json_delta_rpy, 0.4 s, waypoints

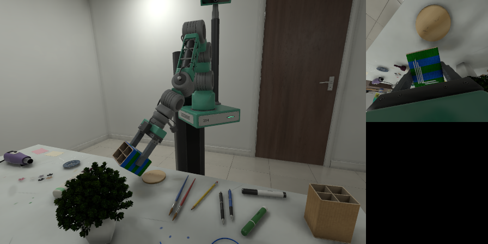R 367 -464 105, 7 -66 -75, 93 31 -18, 78. Camera 1009 -512 392, -90 35 -25, 37 93 -4

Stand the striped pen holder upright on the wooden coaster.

{"arm": {"position": {"x": 1.3, "y": 49.4, "z": -12.3}, "rotation": {"roll": -21.9, "pitch": -10.8, "yaw": -1.3}, "grip": 0.67}}
